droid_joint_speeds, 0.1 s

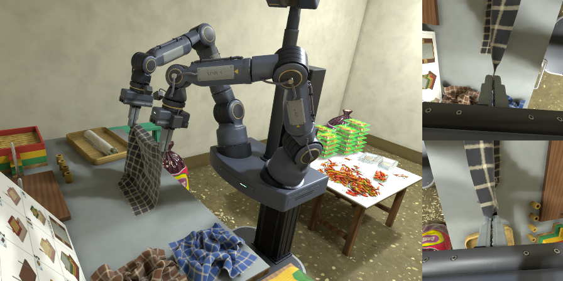R joints -4 17 3 93 -25 61 -75, 504 -233 1000, 23 0 -97, 97 1 23, 2. L joints -18 35 24 83 -41 71 -38, 502 9 1000, 23 0 -97, -97 -1 -23, 2. Torso joints 446. Base. Camera 904 759 1390, -57 -72 -39, -80 59 7

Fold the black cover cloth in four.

[0.02, -0.11, -0.04, 0.44, -0.05, -0.20, 0.09, 0.97, 0.00, -0.07, -0.01, 0.42, 0.03, -0.19, 0.21, 0.99, 0.000, 0.000, 0.000, 0.00]
